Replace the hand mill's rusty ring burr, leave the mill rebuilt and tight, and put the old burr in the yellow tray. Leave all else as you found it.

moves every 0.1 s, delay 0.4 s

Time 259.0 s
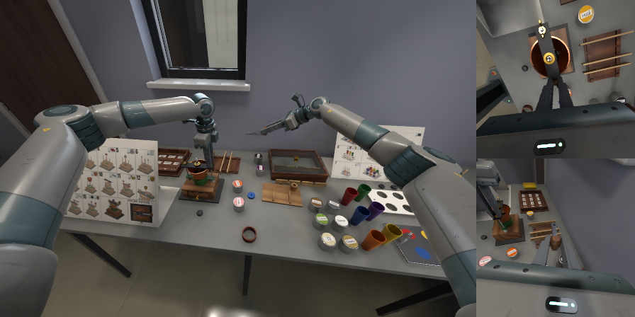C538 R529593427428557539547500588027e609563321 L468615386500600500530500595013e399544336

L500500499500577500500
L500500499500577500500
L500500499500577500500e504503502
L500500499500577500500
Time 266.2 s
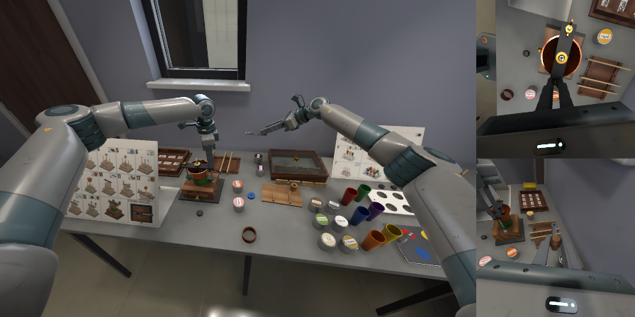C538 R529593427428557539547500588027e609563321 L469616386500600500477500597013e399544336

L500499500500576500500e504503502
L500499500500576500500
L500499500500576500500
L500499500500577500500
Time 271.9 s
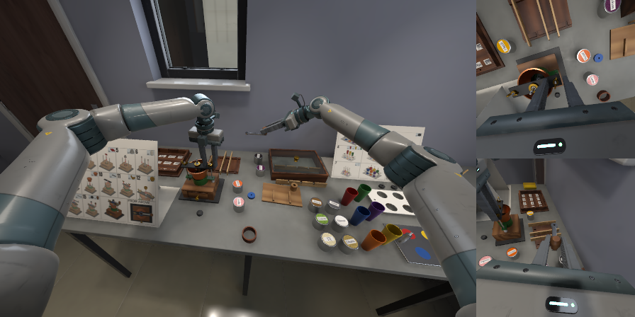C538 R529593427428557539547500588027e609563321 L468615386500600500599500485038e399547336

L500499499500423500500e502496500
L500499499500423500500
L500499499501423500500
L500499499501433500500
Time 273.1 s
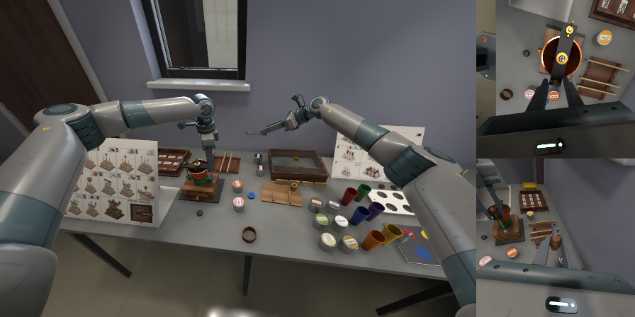C538 R529593427428557539547500588027e609563321 L468615386500600500472500596038e399543336

hold
hold
L500499499500502500500
L500499499500519500500
L500499499500542500500
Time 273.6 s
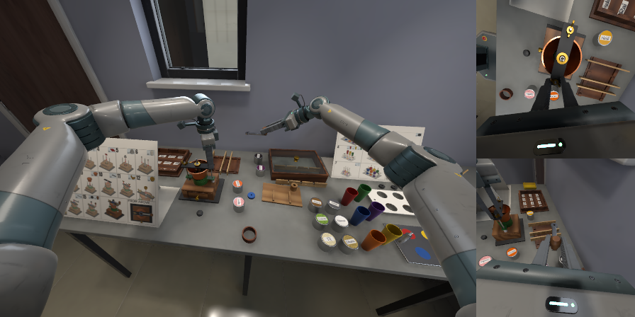C538 R529593427428557539547500588027e609563321 L468615386500600500471500596013e399543336

L500499499500562500500
L500499499500572500500e502504501
L500499499500575500500
L500499499500576500500
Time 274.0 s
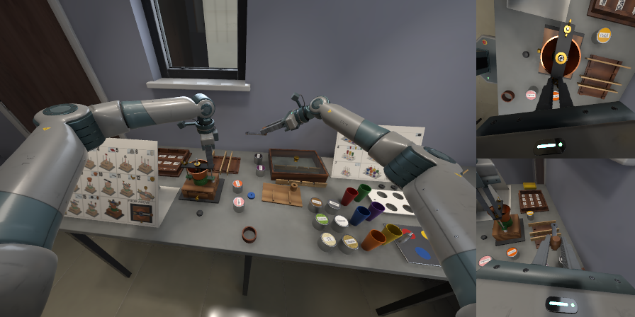C538 R529593427428557539547500588027e609563321 L468615386500600500481500598013e399543336

L500499499500576500500
L500499499499576500500e502505501
L500499499499577500500
L500500499500577500500
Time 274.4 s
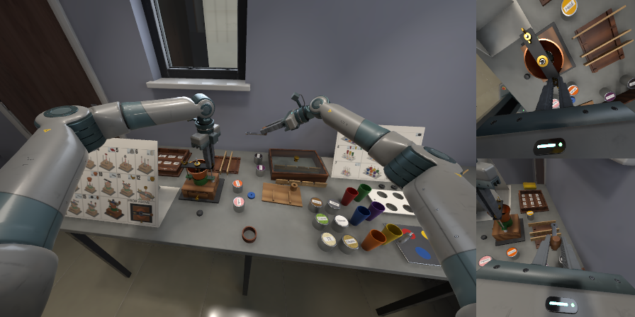C538 R529593427428557539547500588027e609563321 L468615386500600500556500583013e399544336

L500500499500577500500e504503502
L500499499500576500500
L500499499500576500500
L500499499500577500500
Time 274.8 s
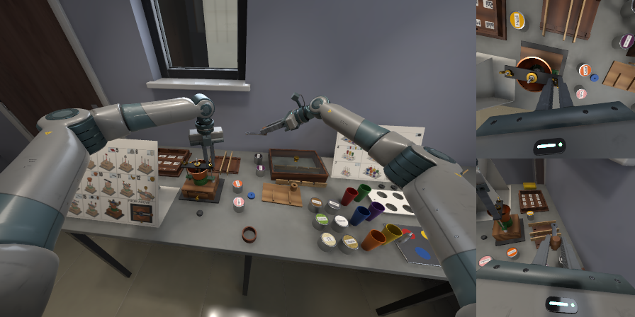C538 R529593427428557539547500588027e609563321 L468615386500600500599500512013e399546336

L500499499500577500500e504502502
L500499499500577500500
L500499499500576500500
L500499499500576500500
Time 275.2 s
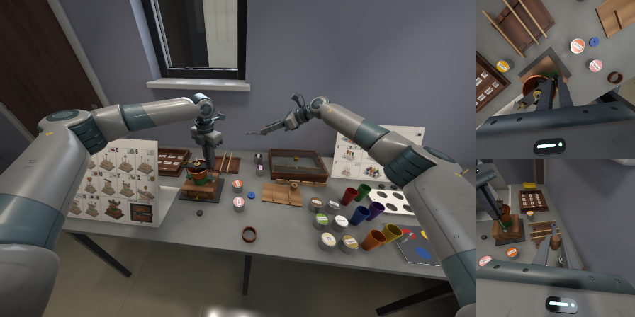C538 R529593427428557539547500588027e609563321 L468615386500600500575500433013e399547336

L500499499500576500500e504503502
L500499499500577500500
L500499499500577500500
L500499499500577500500e504503502
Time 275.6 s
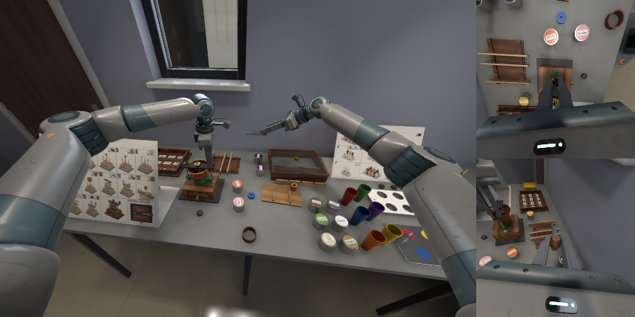C538 R529593427428557539547500588027e609563321 L468615386500600500498500400013e399548336

L500499499500577500500
L500499499500577500500
L500499499500576500500e501502500
L500499499500576500500
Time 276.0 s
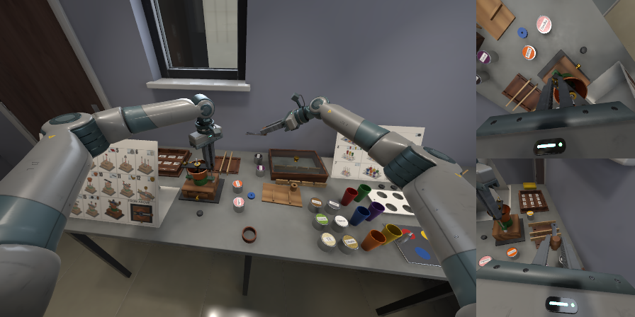C538 R529593427428557539547500588027e609563321 L468615386500600500423500436013e399549336

L500499499500576500500
L500499499500564500500
L500499499500541500500
L500499499500520500500
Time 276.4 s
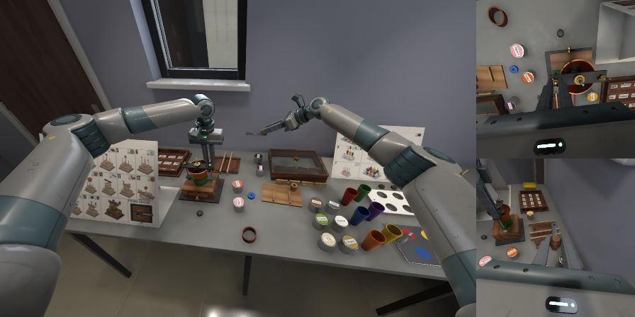C538 R529593427428557539547500588027e609563321 L468615386500600500401500516013e399550336

hold
hold
hold
hold
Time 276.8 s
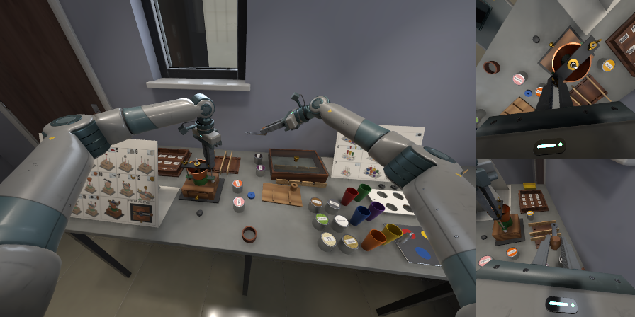C538 R529593427428557539547500588027e609563321 L468615386500600500431500572013e399550336

L500499499500500500525
hold
hold
L500499498
L500499498500496500500
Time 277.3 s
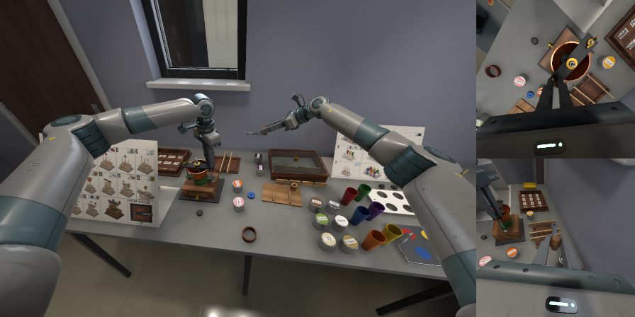C538 R529593427428557539547500588027e609563321 L468615386500600500433500575013e399550336

L500499498500477500500e501498500
L500499499500454500500
L500499499500436500500
L500500499500427500500e503498501
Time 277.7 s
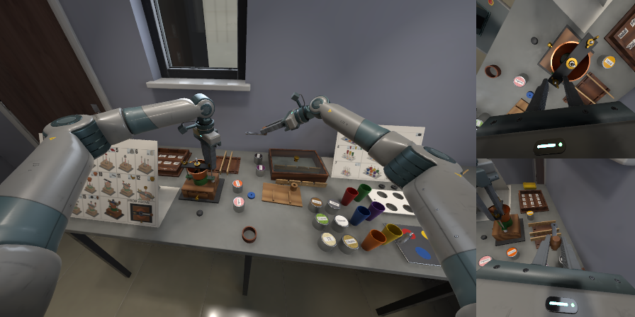C538 R529593427428557539547500588027e609563321 L468615386500600500433500575038e399550336

L500500498500425500500
L499499499500424500500
L499498499501424500500
L499499499501423500500e502499501
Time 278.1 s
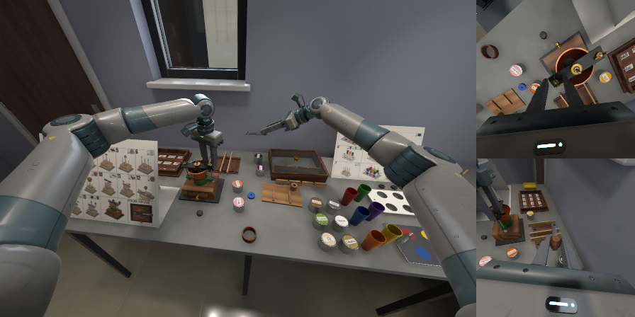C538 R529593427428557539547500588027e609563321 L468615386500600500410500543038e399550336

L500499498500423500500
L500499498500423500500
L500499499500424500500e503498501
L500499499500424500500
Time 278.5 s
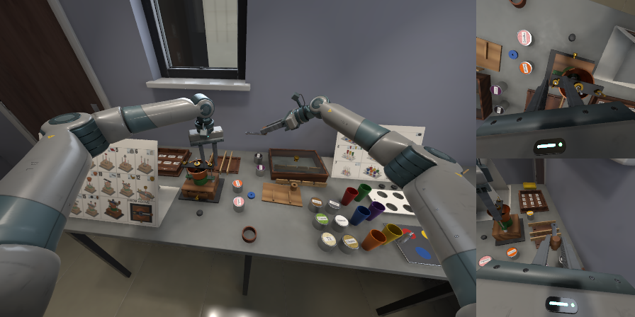C538 R529592427428557539547500588027e609563321 L468615386500600500408500461038e399549336

L500499499500424500500
L500499499500423500500e503498501
L500499499500423500500
L500499499500423500500
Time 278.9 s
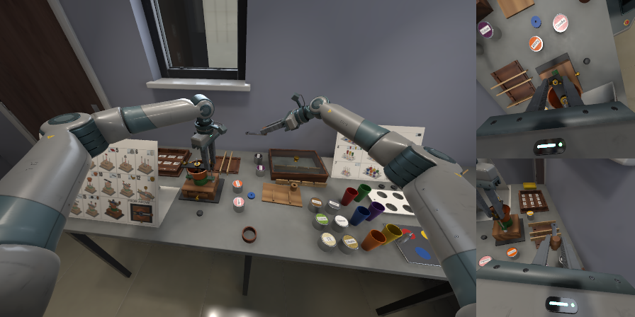C538 R529593427428557539547500588027e609563321 L468616386500600500469500405038e398549336

L500499498500424500500e503498501
L500499498500424500500
L500499499500424500500
L500499499500423500500e503499501
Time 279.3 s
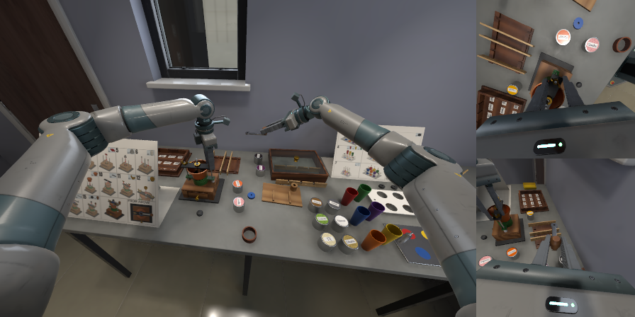C538 R529593427428557539547500588027e609563321 L468616386500600500552500415038e398548336

L500499499500423500500
L500499499500423500500e502496500
L500499498500424500500
L500498498500424500500
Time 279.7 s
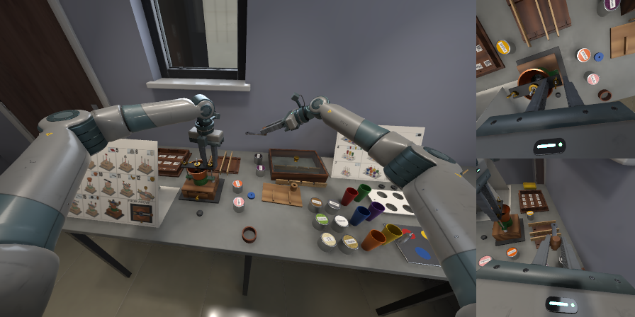C538 R529593427428557539547500588027e609563321 L468616386500600500599500483038e399547336

L500498499501424500500e503497501
L500499499501424500500
L500499499501424500500
L500499499500440500500
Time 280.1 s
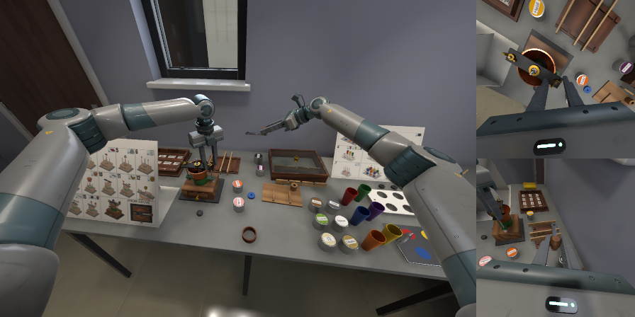C538 R529593427428557539547500588027e609563321 L468616386500600500577500564038e399546336

L500499499500463500500
hold
hold
hold
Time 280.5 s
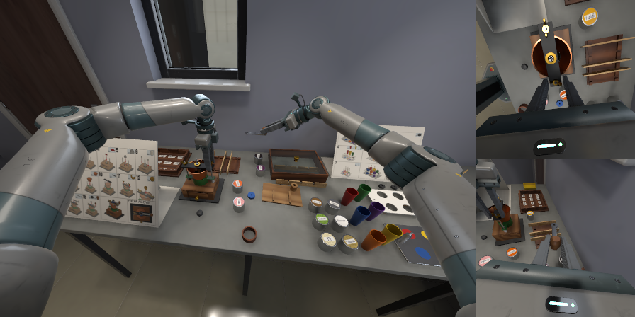C538 R529593427428557539547500588027e609563321 L468615386500600500503500600038e399545336

hold
L500499498500500500462
hold
hold
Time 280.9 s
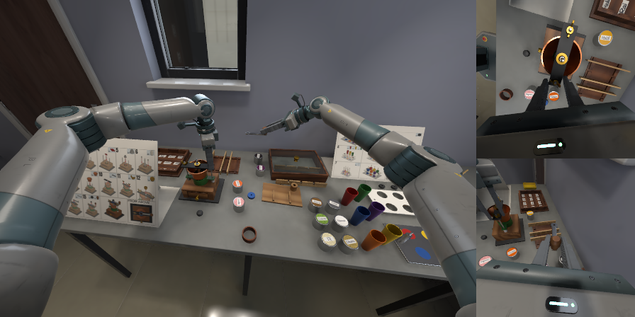C538 R529593427428557539547500588027e609563321 L468615386500600500471500596038e399545336

hold
L500499499500508500500e503499501
L500499499500529500500
L500499499500551500500
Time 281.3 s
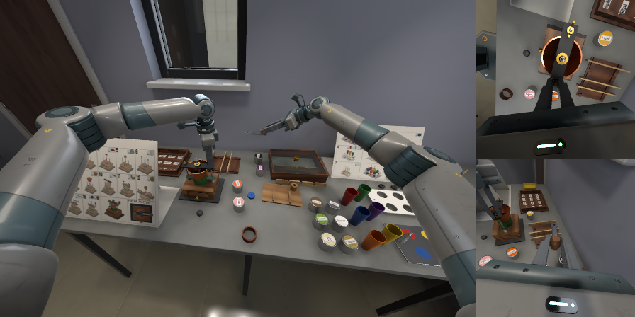C538 R529593427428557539547500588027e609563321 L468616386500600500471500596013e399545336

L500499499500566500500e502504501
L500499499500573499500
L500499498500576500500
L500499498500577500500e502503501
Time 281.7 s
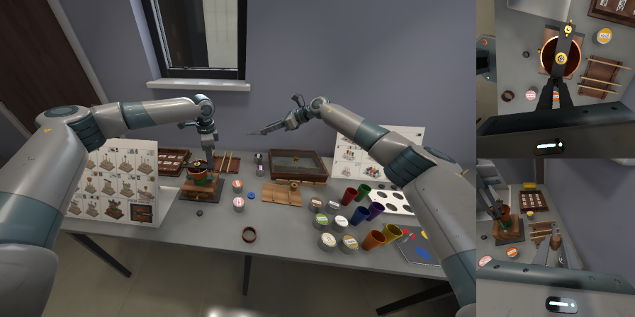C538 R529593427428557539547500588027e609563321 L468616386500600500480500598013e399544336

L500499498499577500500
L500499498499576500500
L500499498499576500500
L500499498499576500500e504503502
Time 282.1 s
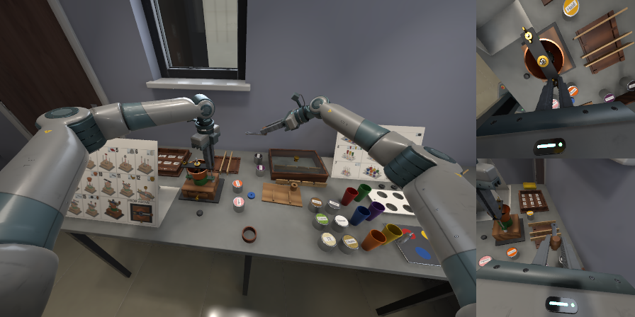C538 R529593427428557539547500588027e609563321 L468615386500600500554500584013e399545336

L500499498499577500500
L500499498499577500500
L500499498499577500500
L499499498500577501500e504503502
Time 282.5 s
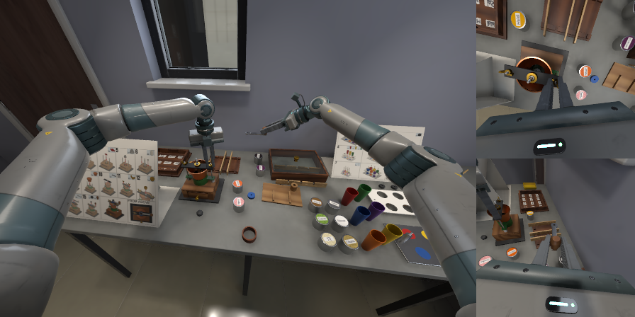C538 R529593427428557539547500588027e609563321 L468616386500600500599500515013e399547336

L499499498500576501500
L499499498500576501500
L499499498500576501500
L499499498500577501500e503502501
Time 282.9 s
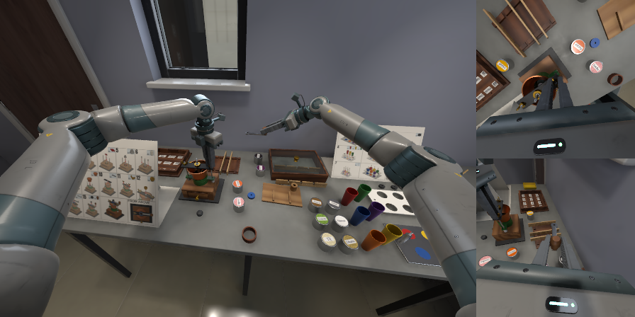C538 R529593427428557539547500588027e609563321 L468616386500600500576500435013e398548336

L499499499500577501500
L499499499500577501500
L499499499500577500500e504502502
L499499499500577500500
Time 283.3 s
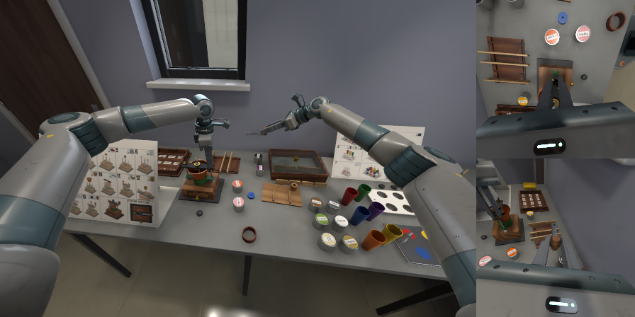C538 R529593427428557539547500588027e609563321 L468616386501600500501500400013e398549336

L499499499500577500500
L499499499500577500500e504502502
L499499499500576500500
L500499499500576500500
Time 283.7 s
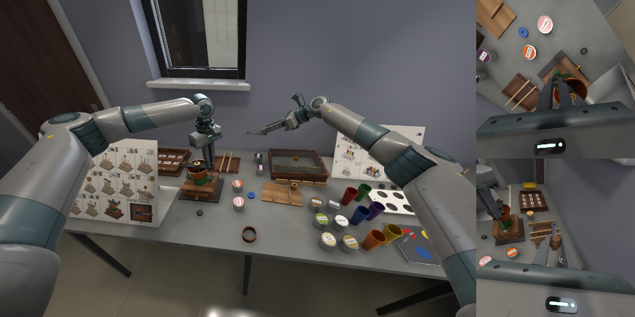C538 R529592427428557539547500588027e609563321 L468615386500600500425500434013e398549336

L500499499500574500500
L500499499500556500500e503500501
hold
hold
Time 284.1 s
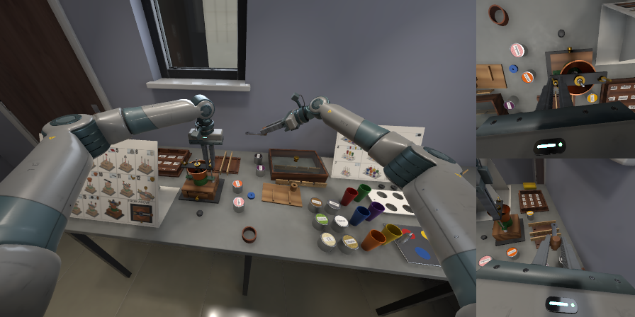C538 R529593427428557539547500588027e609563321 L468616386500600500401500514013e399550336

hold
L500499499500502500500
hold
hold
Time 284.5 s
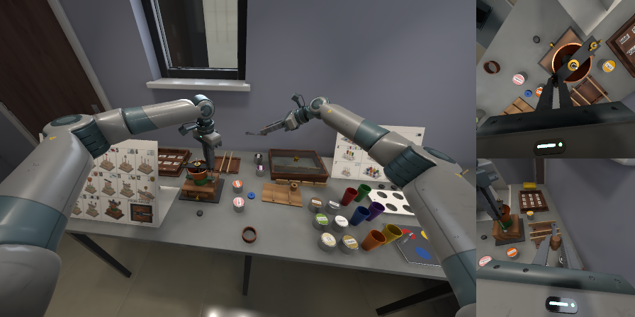C538 R529593427428557539547500588027e609563321 L468616386500600500431500572013e399550336

hold
hold
hold
hold
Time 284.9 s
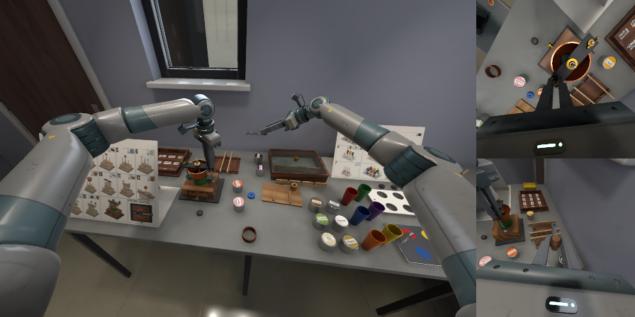C538 R529593427428557539547500588027e609563321 L468616386500600500433500575013e399549336

L501499499
hold
hold
L501499499500500500525
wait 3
L500499498500489500500
L499499498501467500500
L500499499501446500500
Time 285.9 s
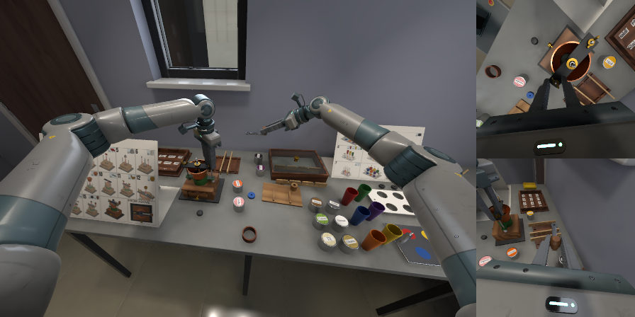C538 R529593427428557539547500588027e609563321 L469616386500600500434500575038e399549336

L500499499500432500500
L500499499500426500500e503498501
L500499499500424500500
L500498499501424500500
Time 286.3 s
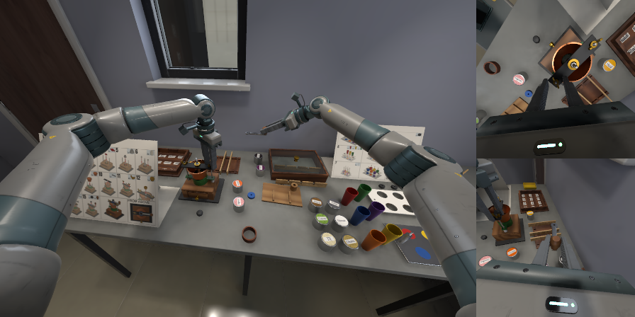C538 R529593427428557539547500588027e609563321 L469616386500600500425500566038e399549336

L500498499500424500500
L500498499500424500500e503498501
L500499499500424500500
L500499499500424500500
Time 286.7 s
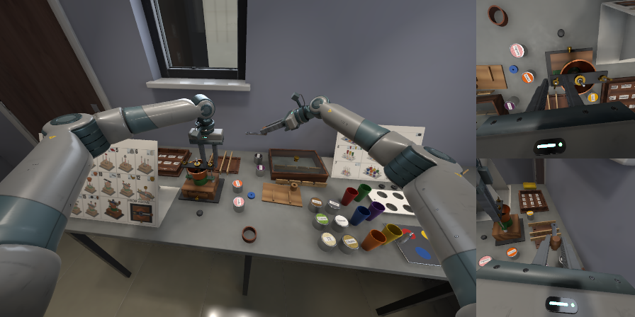C538 R529593427428557539547500588027e609563321 L469616386500600500400500494038e399549336

L500499498500424500500
L500499498500423500500e504499502
L500499499500423500500
L500499499500424500500
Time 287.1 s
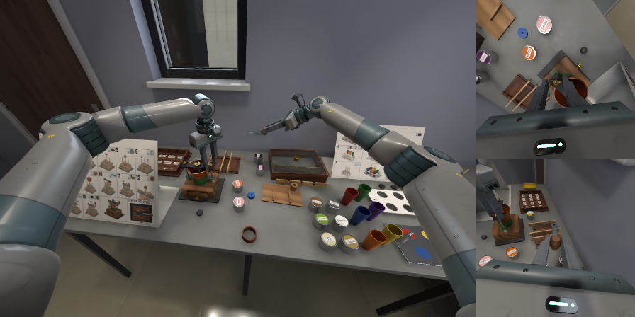C538 R529593427428557539547500588027e609563321 L469615386500600500439500421038e399548336

L500500499500441500500
L500499499500464500500e503498501
L500499499
hold
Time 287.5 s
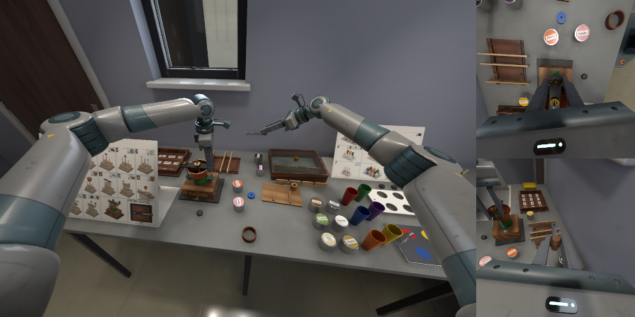C538 R529593427428557539547500588027e609563321 L469615386500600500520500402038e399548336

L500499498
hold
hold
L500499499500500500462
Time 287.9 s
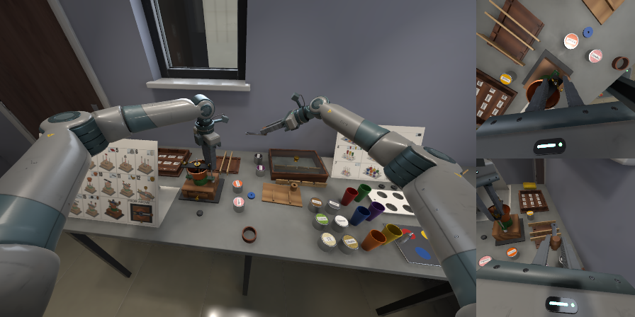C538 R529593427428557539547500588027e609563321 L469616386500600500566500424038e399548336

hold
hold
hold
L500499498500506500500
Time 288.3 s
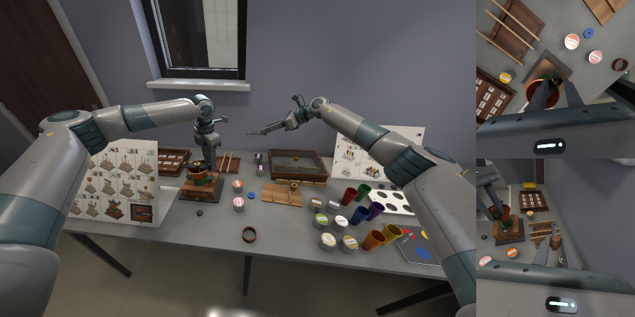C538 R529593427428557539547500588027e609563321 L469616386500600500566500425035e399547336

L500499498500524500500
L500499498500544500500
L500499498500557500500
L500499498500563500500e504502502
L500499499500565500500
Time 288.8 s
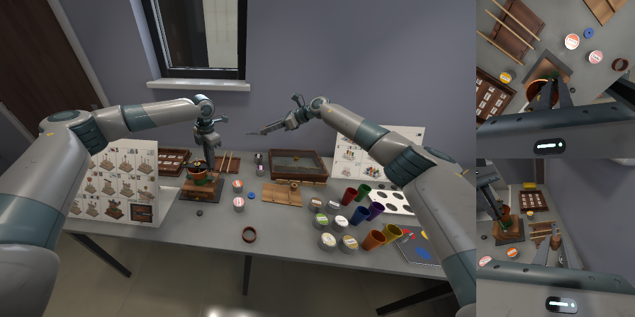C538 R529593427428557539547500588027e609563321 L469616386500600500566500425013e399547336

L500499499500566500500
L500499499500566500500
L500499499500566500500e504503502
L500499499500566500500
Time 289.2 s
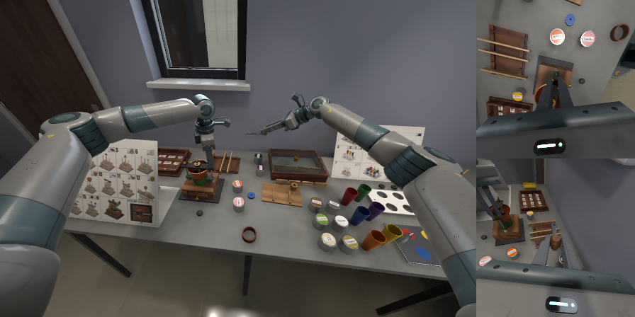C538 R529593427428557539547500588027e609563321 L469616386500600500518500402013e399548336

L500499499500560500500
L500499499500542500500
hold
hold
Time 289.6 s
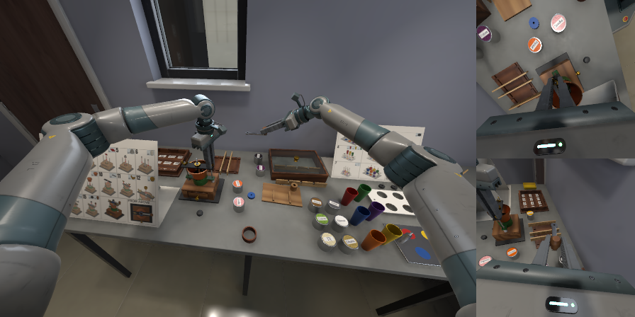C538 R529593427428557539547500588027e609563321 L468616386500600500448500415013e399549336

hold
hold
L500499499501502500525
hold
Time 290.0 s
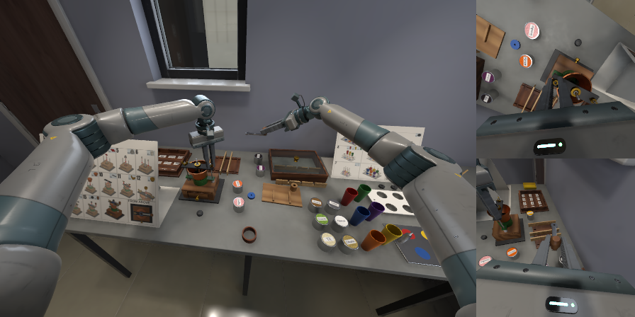C538 R529593427428557539547500588027e609563321 L468616386500600499412500452013e399550337

hold
L500499499
hold
hold
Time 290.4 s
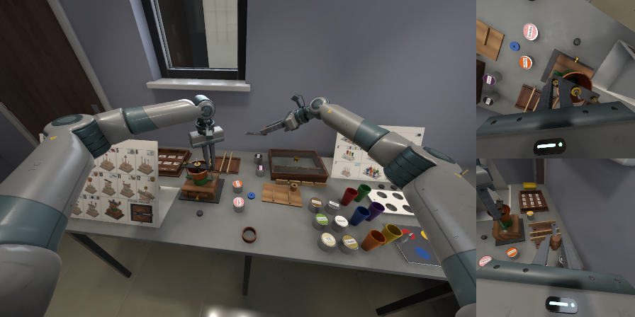C538 R529593427428557539547500588027e609563321 L468616386500600499411500454019e399550337

L500488499
L500476499e503487500
L500462499e504480500
L503455498500499500500e508476501
L519456495500493500500e519477505
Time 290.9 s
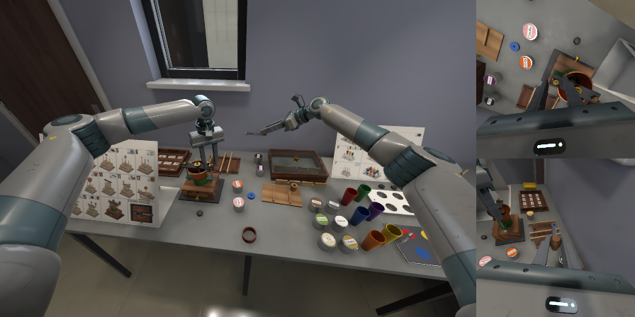C538 R529593427428557539547500588027e609563321 L468616386500600500411500455038e399550336

L538463492500486500504e534479510
L556475489500481500500e545484513
L566486487500478500505
L569497486500477500500
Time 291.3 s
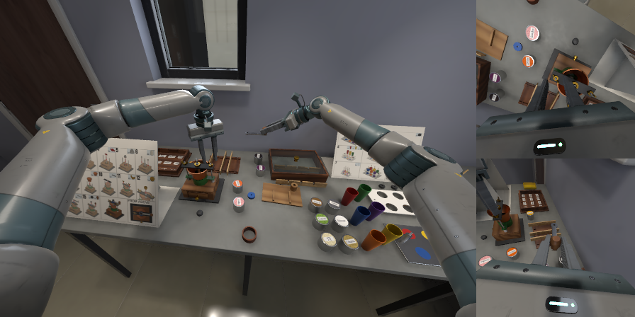C538 R529593427428557539547500588027e609563321 L469606386500600500411500455038e399544336

L568507486500477500504
L562522487500477500500
L555537489500477499500e546519509
L543551491500477499500e536527507
